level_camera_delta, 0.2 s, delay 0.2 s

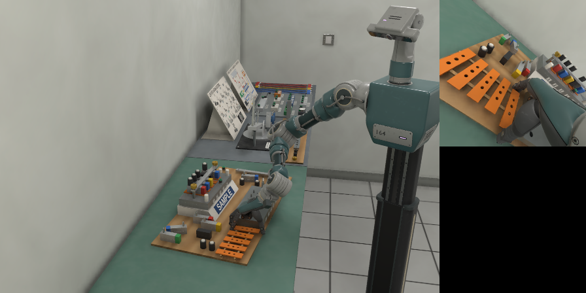R 93 937 1487, -1 100 1, -95 -2 30, 96, tips 15 -12 123, 24 106 124, 6 107 126, -10 40 66, -21 39 60. Base. Camera 959, 0 38 93, 100 1 0

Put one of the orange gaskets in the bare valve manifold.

R499498500500500500500t500506502i500494501m500496500r500500500l500500500 B500500500
